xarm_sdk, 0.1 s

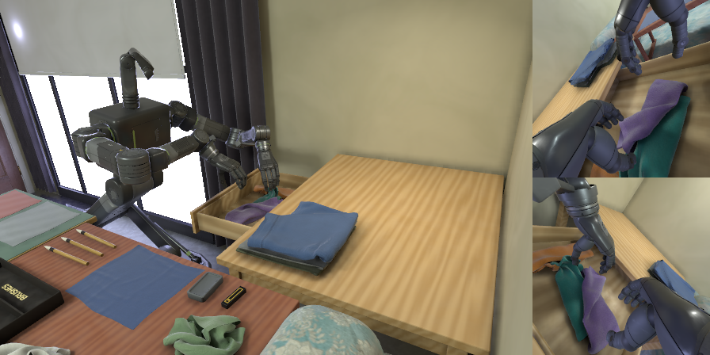R 486 68 824, 8 3 -100, 95 31 9, 58, tips 15 10 124, 21 83 125, 4 83 126, -13 84 121, -28 86 109. L 547 205 777, 5 -4 -100, -67 74 -6, 61, tips 15 -10 125, 21 -86 125, 4 -87 125, -12 -85 121, -27 -87 109. Base. Camera 1313 -963 1413, -50 77 -40, 85 52 -7
right.set_servo_cartesian([486.4, 67.9, 824.4, 175.0, 0.1, 108.0])
right.set_gripper_position(513)
right.move_thumb(14.8, 10.2, 124.3)
right.move_index(21.0, 83.2, 125.2)
right.move_middle(3.9, 83.2, 125.7)
right.move_ring(-12.6, 83.9, 121.3)
right.move_little(-27.6, 85.8, 109.5)
left.set_servo_cartesian([546.6, 204.5, 776.6, -176.5, 0.6, -137.7])
left.set_gripper_position(543)
left.move_thumb(15.2, -10.1, 124.6)
left.move_index(20.8, -86.1, 125.4)
left.move_middle(4.2, -86.8, 125.3)
left.move_ring(-12.1, -85.2, 121.3)
left.move_little(-27.4, -87.1, 108.9)
base.move(0.0, 0.0, 0.0)

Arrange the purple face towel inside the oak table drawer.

right.set_servo_cartesian([486.4, 67.9, 824.3, 175.0, 0.1, 108.0])
right.set_gripper_position(517)
right.move_thumb(14.9, 10.1, 124.3)
right.move_index(21.0, 83.6, 125.3)
right.move_middle(3.9, 83.0, 125.7)
right.move_ring(-12.7, 83.7, 121.3)
left.set_servo_cartesian([547.4, 200.7, 777.8, -174.8, 0.2, -132.0])
left.set_gripper_position(477)
left.move_thumb(15.3, -14.8, 124.5)
left.move_index(20.8, -81.6, 125.4)
left.move_middle(4.1, -82.7, 125.3)
left.move_ring(-12.1, -83.6, 121.3)
left.move_little(-27.4, -85.4, 109.1)
